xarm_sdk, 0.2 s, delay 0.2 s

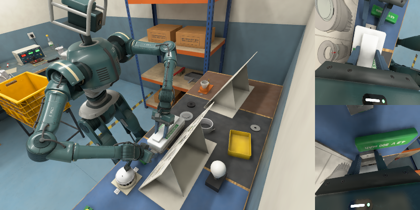R 425 -179 17, 11 64 -76, -99 17 0, 40. L 440 -90 79, -6 -35 -94, -99 16 1, 43. Base. Camera 772 -632 754, -41 68 -61, 89 45 -10
right.set_servo_cartesian([424.8, -179.3, 17.3, -179.9, 40.5, -99.5])
right.set_gripper_position(307)
left.set_servo_cartesian([439.9, -90.0, 79.4, 179.6, -20.8, -99.3])
left.set_gripper_position(335)
base.move(0.0, 0.0, 0.0)

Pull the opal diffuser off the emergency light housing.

right.set_servo_cartesian([425.1, -179.6, 17.4, -179.9, 40.5, -99.6])
right.set_gripper_position(0)
left.set_servo_cartesian([439.9, -90.1, 89.9, 179.5, -20.7, -99.3])
left.set_gripper_position(259)
base.move(0.0, 0.2, 0.0)
